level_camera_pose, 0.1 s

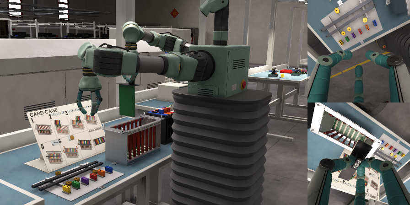R -109 218 1636, 1 100 -1, -57 0 -82, 7, tips 0 -15 145, 6 8 142, -4 8 142. L -256 312 1346, 0 100 0, 56 0 83, 34, tips 0 25 147, 21 -12 147, -22 -12 147. Base. Camera 627, 0 20 98, 100 -2 0
R473554659501600499443500418007t500500500i500500500m500500500 L436578586500600500556500583034t500500500i500500500m500500500 B500500500

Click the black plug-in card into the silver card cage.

R465555647500600499443499418044t500539469i465476457m534475457
